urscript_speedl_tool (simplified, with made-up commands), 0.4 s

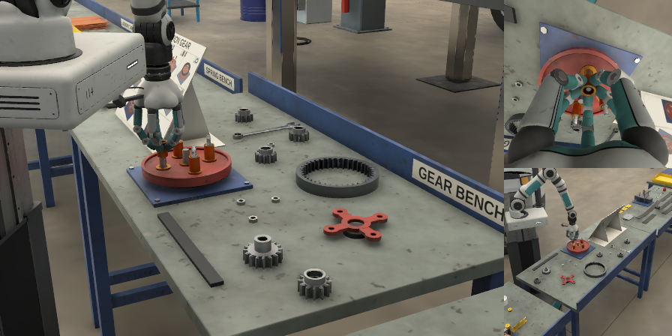R -209 485 1386, 0 100 0, 22 0 98, 18, tips 0 -17 145, 17 -6 145, 11 14 145, -10 14 145, -15 -5 144. Base. Camera 584, -1 37 93, 100 2 0

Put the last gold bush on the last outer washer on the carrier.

speedl(in_tool([-0.001, -0.001, 0.053, 0.00, 0.00, 0.00]), a=5)
rq_move(249)
set_thumb([0.000, 0.000, 0.000])
set_index([0.000, 0.000, 0.000])
set_middle([0.000, 0.000, 0.000])
set_ring([0.000, 0.000, 0.000])
set_little([0.000, 0.000, 0.000])
set_base([0.000, 0.000, 0.000])
